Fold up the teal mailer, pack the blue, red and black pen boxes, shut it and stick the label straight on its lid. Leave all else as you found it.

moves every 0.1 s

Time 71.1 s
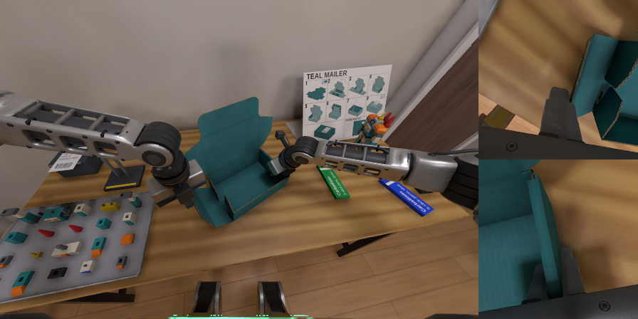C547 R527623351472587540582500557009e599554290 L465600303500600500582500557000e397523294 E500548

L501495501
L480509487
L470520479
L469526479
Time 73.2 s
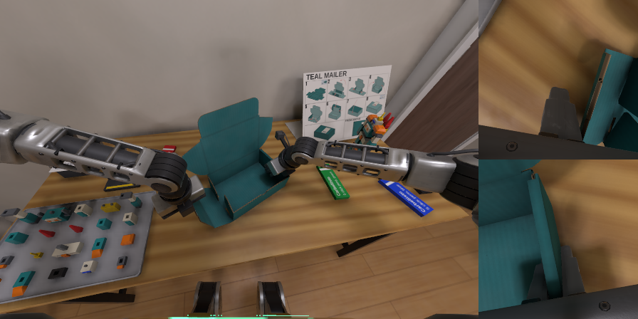C547 R527623351473587540582500557009e599554290 L462613305491599512582500557000e399530296 E500548

L524486516507500505500
L523483516507500505500
L523481516508500505500
L522479515508500505520
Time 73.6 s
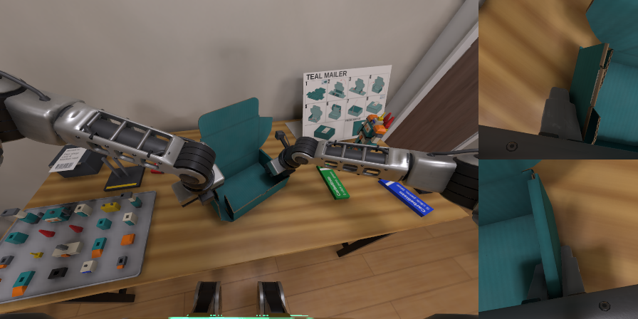C547 R527623351472587540582500557009e599554290 L471606311485596521582500557000e412528303 E500548

L518480512507500505500
L512484509507500506540e525487508
L510490508507500506525
L511496508508500505525
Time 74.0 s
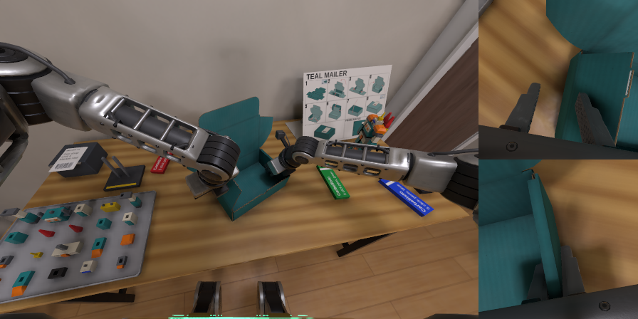C547 R527623351472587540582500557009e599554290 L477599315476592532582501557044e423523307 E500548

L513502509508500504500
L514508510507500504510
L512514509
L508519506502500501495
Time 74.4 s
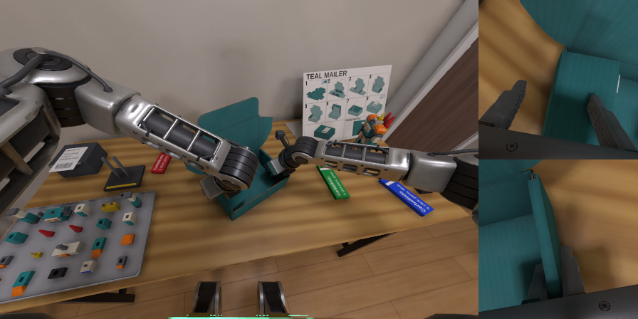C547 R527623351473587540582500557009e599554290 L482603319471587540581501558075e433525310 E500548

L505520504501501500500
L504520503500501499474
L504519503
L502521502499500501491e507509501
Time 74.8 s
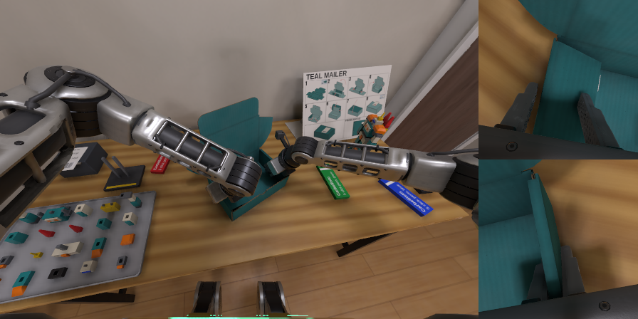C547 R527623351473587540582500557009e599554290 L485610321472586542582499557041e436530310 E500548

Re501503498 L500521500
L499518500499500500487
L497516498499500500500
L497516498499500500493
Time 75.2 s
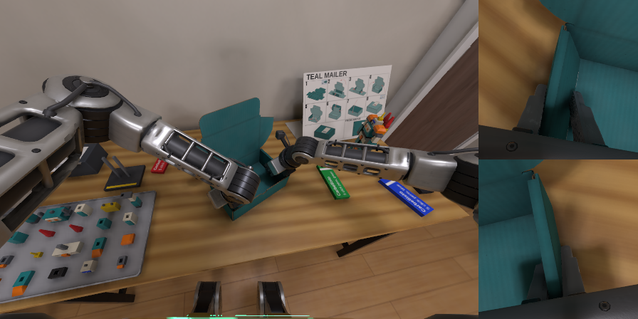C547 R528623352473587540582499557009e599554290 L484617320471586541582501557026e438533310 E500548

L495510497
L494504497500499500492
L493501496
L492499496499500501490
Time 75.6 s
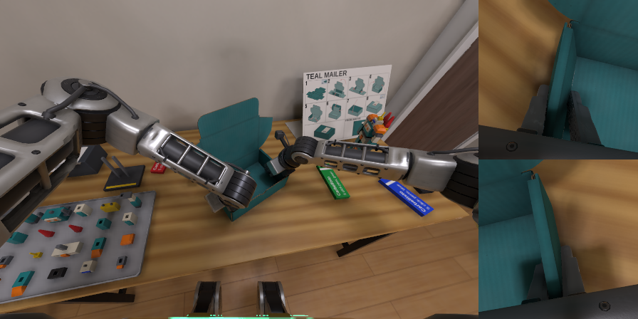C547 R527623351472587540582500557009e599554290 L483617319472586542582498557023e437534310 E500548

L492498501498500501490
R502506501502500501500 L492498504498500502490
L493499503498499502490
L495500501499499502490
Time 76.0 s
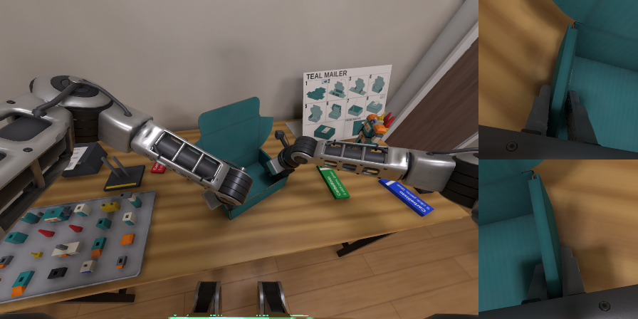C547 R527623351472587540583501556009e599554290 L481616320473587542582498557018e434533310 E500548

R501506500
hold
hold
hold
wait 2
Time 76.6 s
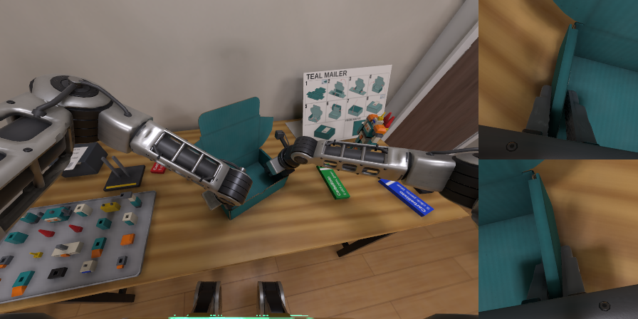C547 R527623351472587540583501556009e599554290 L481616320473587542582498557017e434533310 E500548

hold
hold
hold
hold
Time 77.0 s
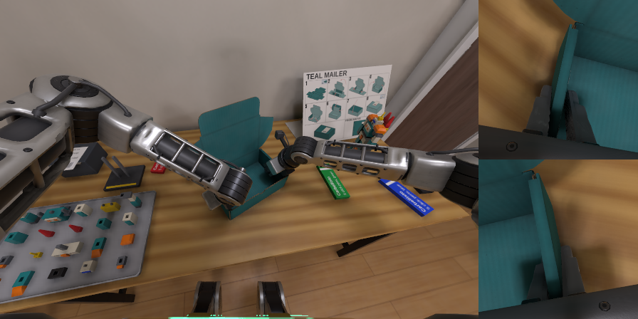C547 R527623351472587540583501556009e599554290 L481616320473587542582498557017e434533310 E500548

hold
L496501501499499502492
hold
hold
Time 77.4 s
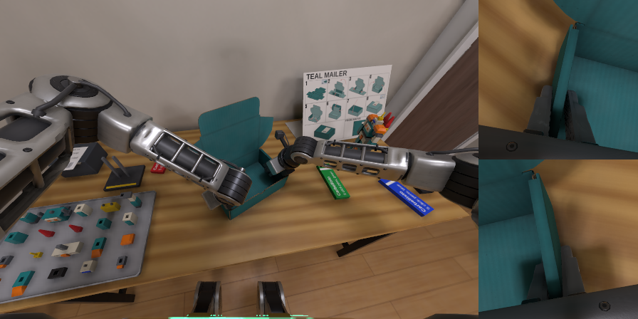C547 R527623351473587540583501556009e599554290 L481616320473587542582498557016e434533310 E500548

hold
L497500501499499502504
hold
hold
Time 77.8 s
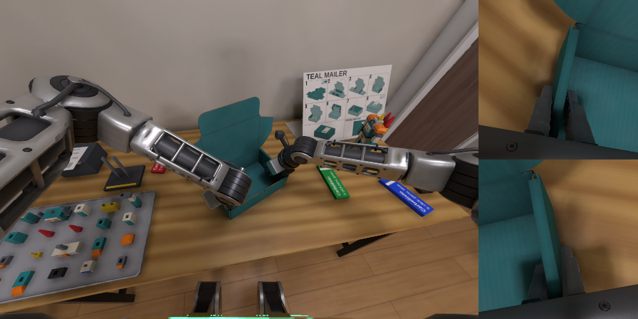C547 R527623351472587540583501556009e599554290 L481616320473587542582498557015e434533310 E500548

L497501501499499502490
hold
hold
L498500501499499502494
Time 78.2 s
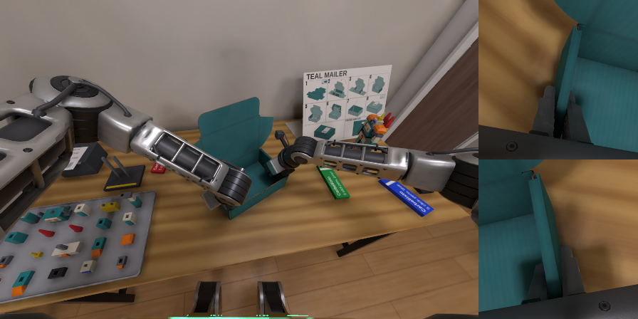C547 R527623351473587540583500555009e599554290 L481617320472587541582499557009e434533310 E500548

hold
hold
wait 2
L499507502
L499515502
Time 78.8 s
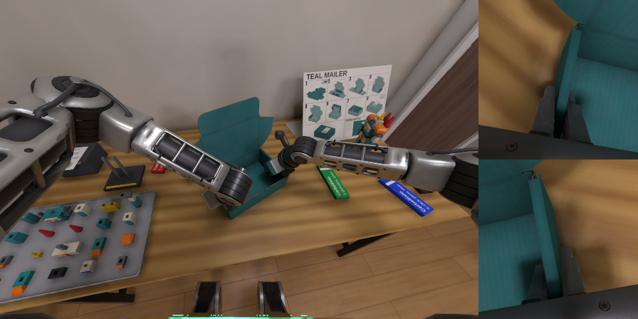C547 R527623351473587540583500556009e599554290 L481617320472587541583500556009e435534310 E500548

L499519501499499501508
L499521501499499500500
L499518501
L499513501e500514498
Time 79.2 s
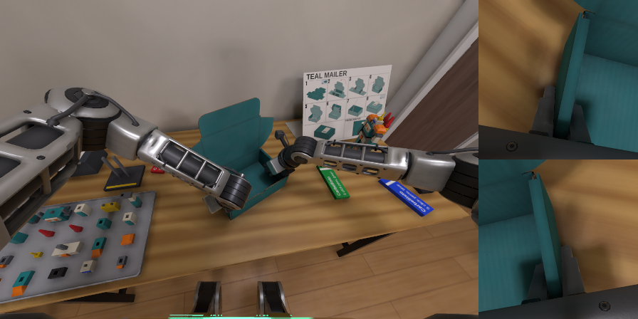C547 R527623352473587540583500556009e599554291 L481622320472587540582500557010e435538310 E500548

L499514501e500518497
L498516502e502516498
Le505512499
hold
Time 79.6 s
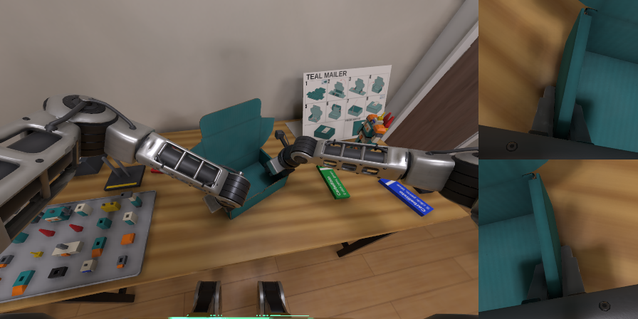C547 R527623352473587540583500556009e599554291 L481623320474588539582500557010e433540309 E500548

hold
R500502501500500500500 L500501501500500500500
hold
hold
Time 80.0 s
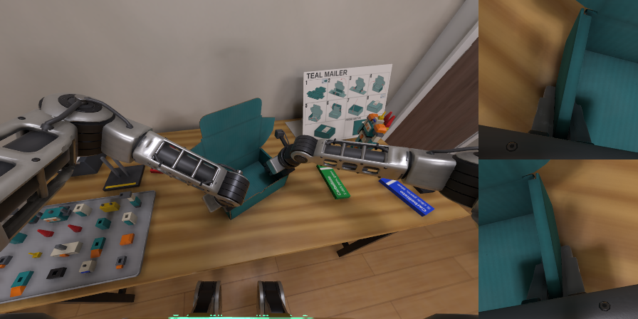C547 R527622351473588540583500556009e599554290 L481622319474589538582500557010e432540308 E500548

hold
R500500500500500500500 L500500500500500500500
hold
hold
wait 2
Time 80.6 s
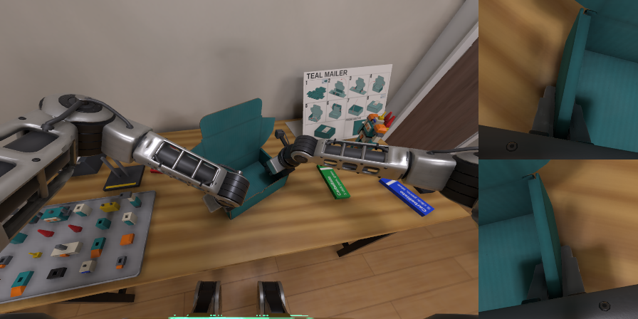C547 R527622351473588540583500556009e599554290 L481622319475589538582499557010e432540308 E500548

R500501500500500500526 L500500501500500500525
hold
R500501500 L500501500
hold
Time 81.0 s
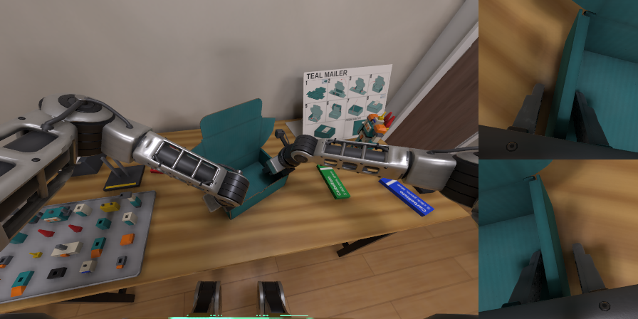C547 R527622352473588540583500556035e599554290 L481622319475589538583499557035e432540308 E500548

R500495500501499501500 L499496501502499503500
R499483499502499502500 L498489501504499504500
R503467498501500501500 L499475500502500502500
R510454497498501499500 L499457499498503500500
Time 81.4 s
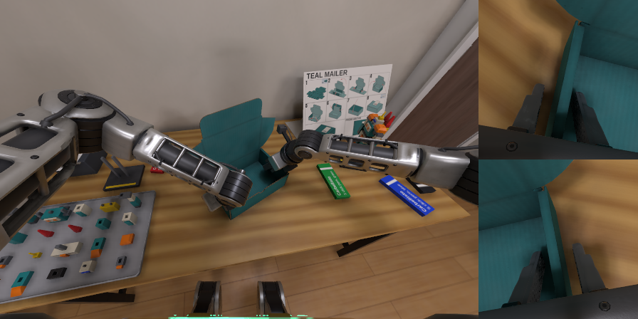C547 R527614351471587541583501556035e601551289 L481617319472587540582500557035e432537309 E500548

R525459494496501497500e507485498 L494447496495506499500e478462498
R544478490494502496500e525480481 L486447492493509498500e468460492
R556495487493502497500e529479474 L475458498492510498500
R559503486494502497500 L462474512491510498500
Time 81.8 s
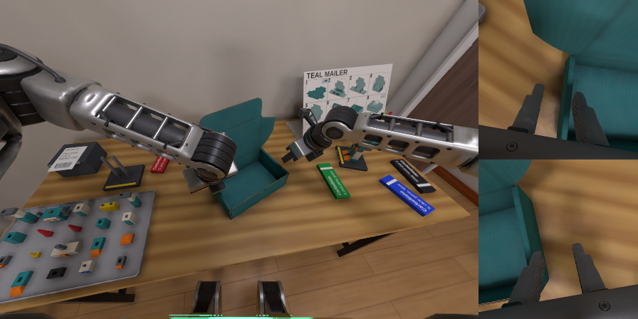C547 R545602347477591535584501554035e611541282 L474594318478591535589503546035e418521305 E500548

R559507485493502496500 L454489524491511498500
R559507486493503496500 L453497531492511498500
R559507487493503496500 L455500534492511498540
R560507486493502496500 L455501535491511498540
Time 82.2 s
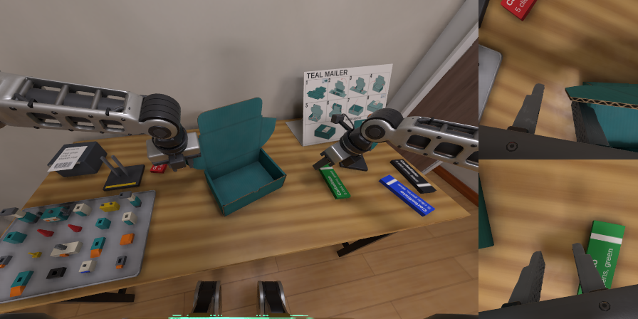C547 R568605342482595527586501551035e621538269 L457591328486595527594505533035e396520293 E500548

R560507486493502496540 L456504536492511498539e482502484
R559507486494503496540 L458509537492511498500
R559507486494503496525 L461516537492511498500
R559506486493502496500 L465525537492511498500
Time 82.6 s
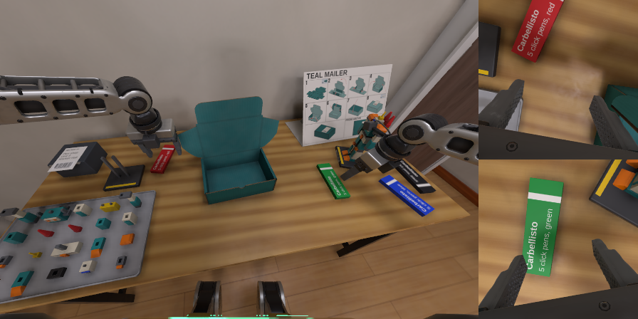C547 R597608335489598517588501547080e625536259 L435596346494599514599504514080e390523288 E500548

R559506486493502496500 L469530537492512498500
R557506487494502496500 L471531536492511499500
R557506487494502496500 L476529532494510499500
R558506486493503496500 L482523525495508499500
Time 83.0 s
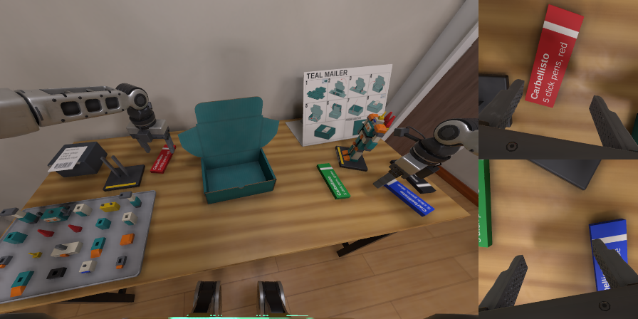C547 R623611329495600507589501545080e626536255 L423609362499600503600501498080e399532295 E500548

R553505487494503496500 L488515516497505499500
R541504490496502497500e499499506 L495507507499503500500
R526502494497501498500
R512500498
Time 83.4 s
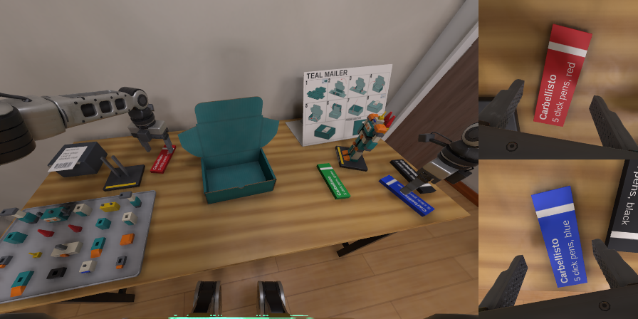C547 R642612324499600500591501542080e625536257 L419612366500600500600500493080e404536299 E500548

hold
hold
R500511500 L500511500
R500522500 L501522500
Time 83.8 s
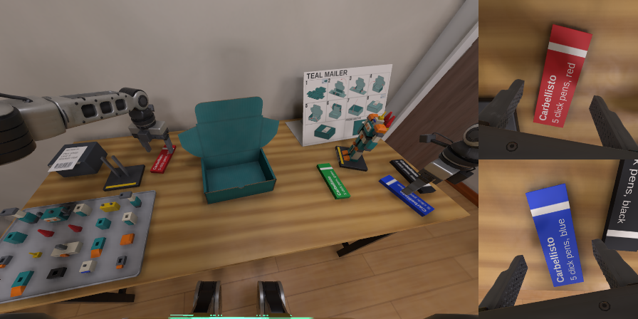C547 R642614324500600500591500542080e625536258 L419614366500600500600500493080e405537299 E500548

R500526500 L501526500
R500524500 L500523500
R500515500500501500500 L500514500
R500505500500501500466 L501505500500500500466
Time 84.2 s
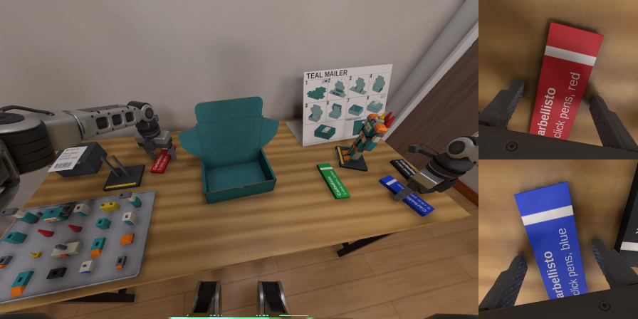C547 R642624324500600500591500541080e624540261 L419624366500600500600500493080e408542300 E500548

hold
R500499500
hold
hold
hold
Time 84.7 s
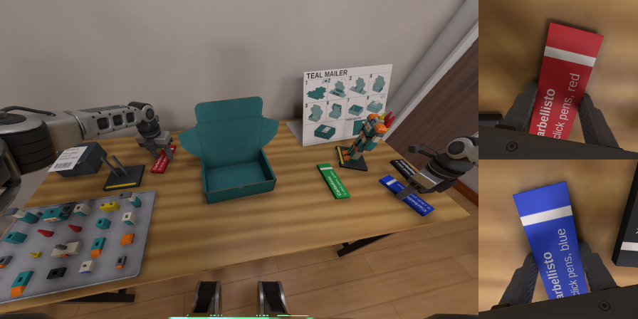C547 R642624324500600500591500541049e624540261 L420624366500600500600500493049e408543300 E500548

R500497500 L500498500
R499485500 L500489500e497489500
R495472500500499500500 L500478500
R478468498500495500500 L501468498500501500500
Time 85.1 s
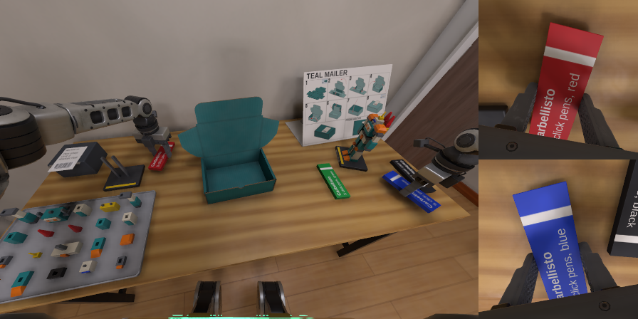C547 R641618324500600500591500542049e625537259 L420619366500600500600500493049e406539299 E500548

R459472496500490500500 L502464494500502500500
R449479496500485500500 L503470489500509500500
R445486496500482501500 L505480485500516500500
R442490496500481501500 L507488482499519500500
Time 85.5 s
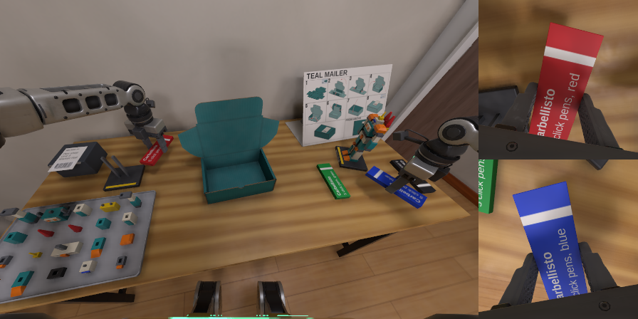C547 R617607322500600500578500563049e627534253 L422606360499600500597501476049e399531295 E500548

R442492496500481500500 L507492480499519500500
R442493499499480500500 L507493480500519500500e486492489
R442494501499480501500e498501511 L507494479500519500500e487492489
R442495503500481501500e492502525 L507496479500519500500e489494489
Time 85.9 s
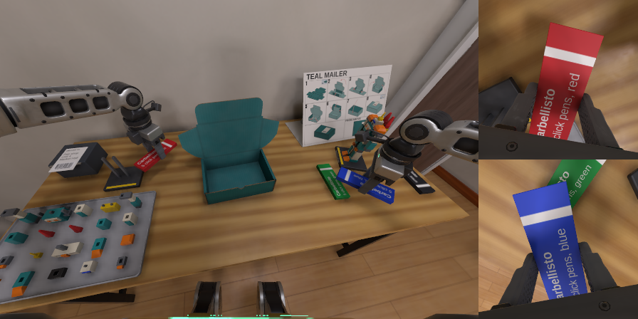C547 R592605321499600500556500583049e625535258 L425603351499600501586501449049e393529290 E500548

R442496505500481500500e488504532 L508496478499519499500
R443496508500481500500e485504535 L508495478499519499500
R443497508500481500500 L507495479500519500500
R443497508500481500500 L507495479500519500500
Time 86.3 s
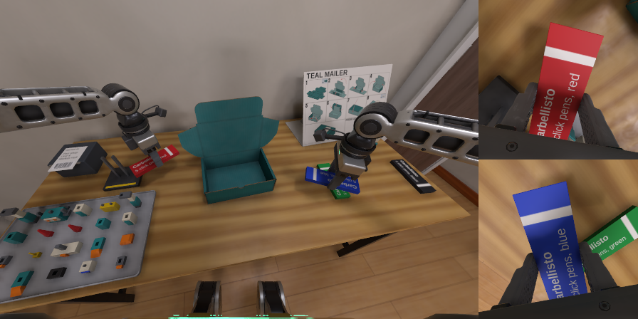C547 R566603325500600500529500596049e619536273 L428601342500600501567501426049e388526286 E500548

R442497509500481501500 L508495479500519500500
R443497509500481501500 L508495479500519500500
R443497509500481500500 L507495479499519500500
R443497509500481500500 L507495478499519500500
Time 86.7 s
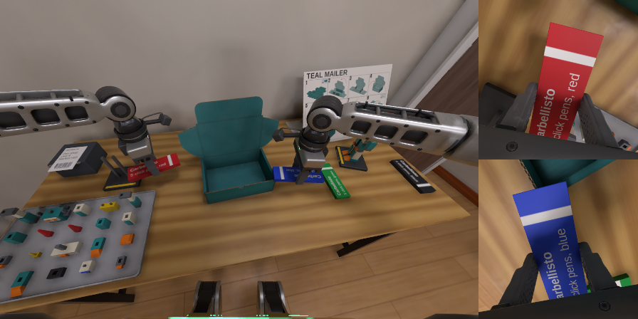C547 R541601328500600500500500600049e605539290 L431598332500600500543500410049e384525281 E500548

R442498509500482500500e458500533 L507495479500519500500
R443497508500484500500 L506496483500515500500
R443497508500487501500 L504497488500511500500
R442497509501492501500 L503499494
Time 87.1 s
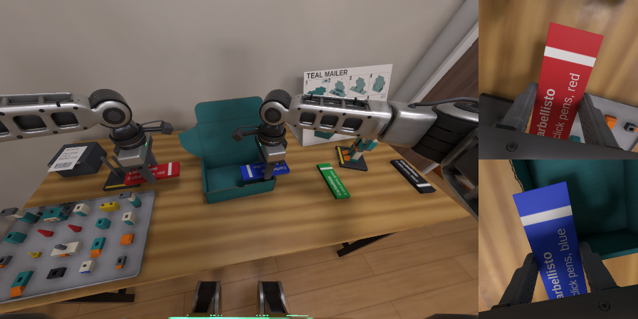C547 R515600332500600499478501598049e584540303 L434597325500600501523501403049e382525278 E500548

R444498508 L501500498499501500500
R455498507 L500500500
R469498505
R484499502
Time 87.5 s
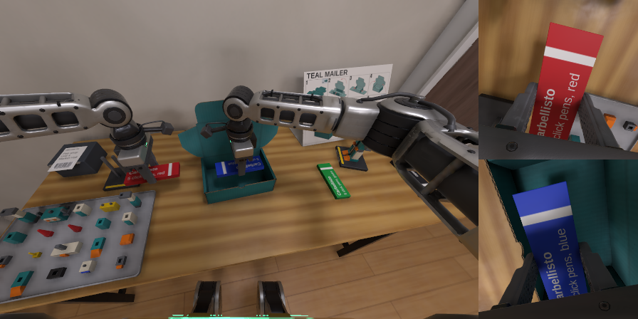C547 R498599335500600500477500597049e566541309 L434597325500600500523500403049e382525278 E500548

hold
R500500500
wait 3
R501500500
L500500499
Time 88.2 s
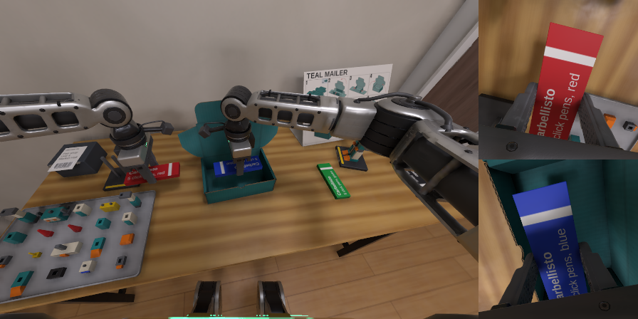C547 R497599335500600500477500597049e565541309 L434597325500600500523500403049e382525278 E500548

hold
hold
hold
R500513502e498502500
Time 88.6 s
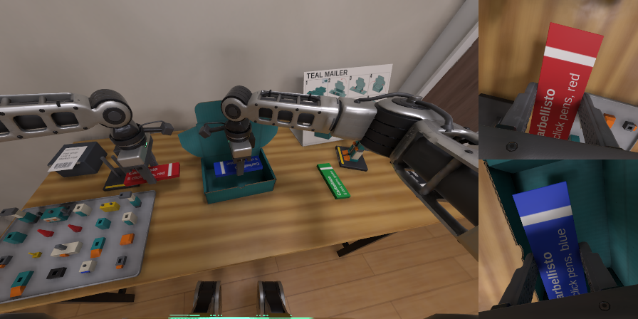C547 R497600335500600500477500597049e565541309 L434597325500600500523500403049e382525278 E500548

R500526504
R499531505
R499531505
R499531504500500500500
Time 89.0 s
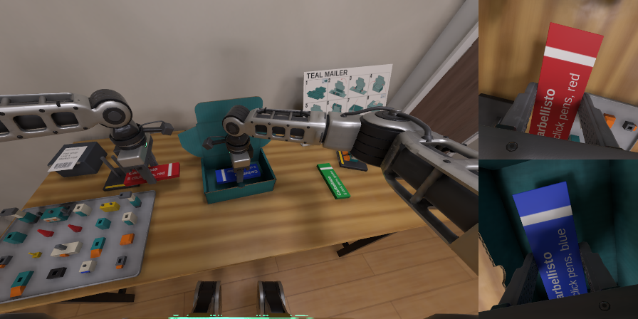C547 R497612337500600500477500597049e562546308 L434597325500600500523500403049e382525278 E500548

R499529504
R499523502
R500515500
R500507500 L500500500
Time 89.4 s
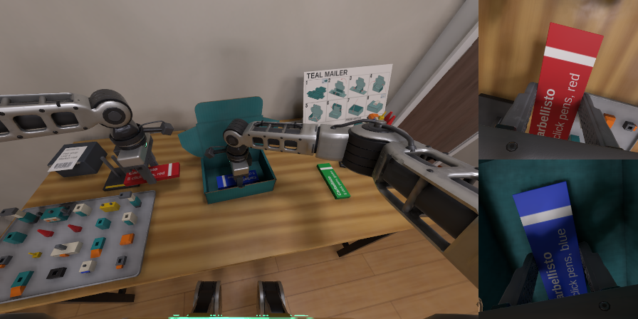C547 R497623338500600500477500597049e560551307 L434597325500600500523500403049e382525278 E500548

R500502500500500500513
hold
hold
hold
R500497500 L502500499
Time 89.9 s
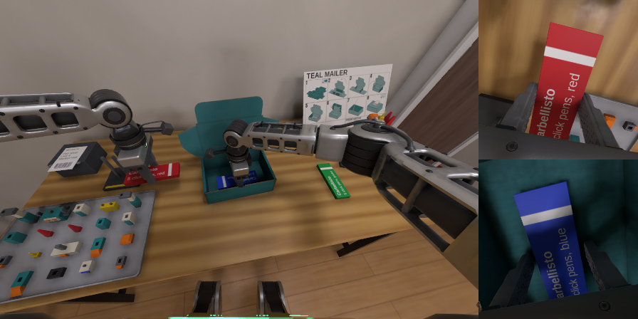C547 R497623338500600500477500597062e560552307 L434597325500600500523500403049e382525278 E500548

R500484500 L515501496e506496508
R501468499 L530501493e511495515
R502452497 L545500494e523497527
R506445496 L555501499e533499535
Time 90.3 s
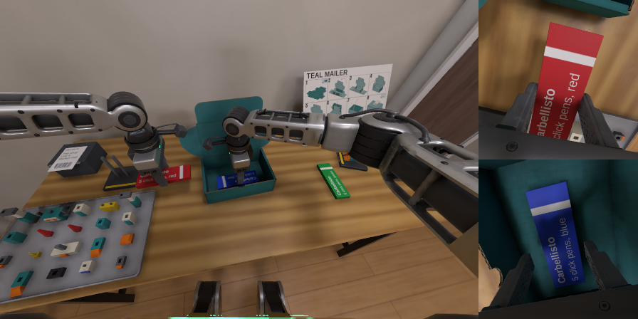C547 R497610337500600500477500597062e563545308 L446597323499600500523500403049e388524285 E500548

R523452495500501500500 L558501506e540500537
R541467492499503500500 L557500513e545501535
R554485491499511500500 L558499517e547503531
R560498491500519500500 L557500518e551502527
